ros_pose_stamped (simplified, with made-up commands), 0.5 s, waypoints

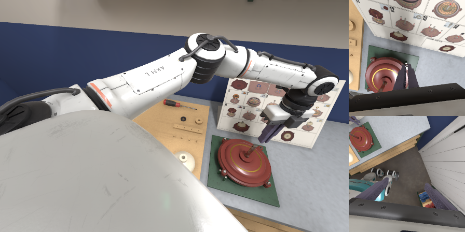R 272 -379 430, 0 0 -100, 0 -100 0, 128. L 582 49 96, 0 0 -100, 82 -57 0, 8. Base. Head 49 46. Camera 123 61 527, 45 53 -72, 76 -65 0
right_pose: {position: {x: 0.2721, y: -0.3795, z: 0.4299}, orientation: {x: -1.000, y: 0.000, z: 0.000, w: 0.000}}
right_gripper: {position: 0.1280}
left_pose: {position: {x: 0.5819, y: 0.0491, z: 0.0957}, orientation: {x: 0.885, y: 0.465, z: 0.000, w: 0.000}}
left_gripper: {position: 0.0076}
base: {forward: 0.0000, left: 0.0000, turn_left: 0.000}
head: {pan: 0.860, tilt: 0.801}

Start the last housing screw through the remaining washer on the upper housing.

right_pose: {position: {x: 0.2721, y: -0.3794, z: 0.4299}, orientation: {x: -1.000, y: 0.000, z: 0.000, w: 0.000}}
left_pose: {position: {x: 0.5736, y: 0.0372, z: 0.0793}, orientation: {x: 0.884, y: 0.468, z: 0.001, w: 0.000}}
left_gripper: {position: 0.0005}
base: {forward: -0.0001, left: 0.0000, turn_left: 0.000}
head: {pan: 0.858, tilt: 0.801}
